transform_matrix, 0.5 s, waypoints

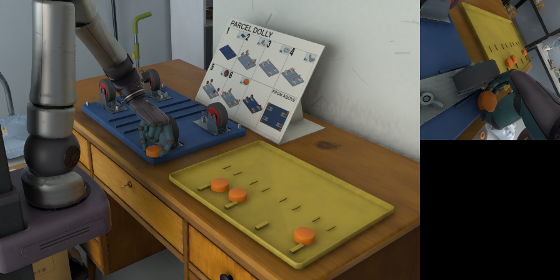R 353 73 39, -18 -9 -98, 48 -88 -1, 36, tips 14 22 124, 23 73 125, 6 73 125, -10 43 56, -22 42 51. Base. Camera -258 -977 661, 54 71 -44, 80 -60 0
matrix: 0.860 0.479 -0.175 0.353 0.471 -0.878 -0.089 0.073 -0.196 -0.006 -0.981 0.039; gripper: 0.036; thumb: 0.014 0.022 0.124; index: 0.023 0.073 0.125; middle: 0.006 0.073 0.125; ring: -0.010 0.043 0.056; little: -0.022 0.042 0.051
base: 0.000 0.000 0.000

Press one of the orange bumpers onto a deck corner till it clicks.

matrix: 0.858 0.479 -0.188 0.353 0.469 -0.878 -0.095 0.073 -0.210 -0.007 -0.978 0.053; gripper: 0.021; thumb: 0.017 0.047 0.117; index: 0.022 0.060 0.123; middle: 0.006 0.060 0.121; ring: -0.010 0.042 0.056
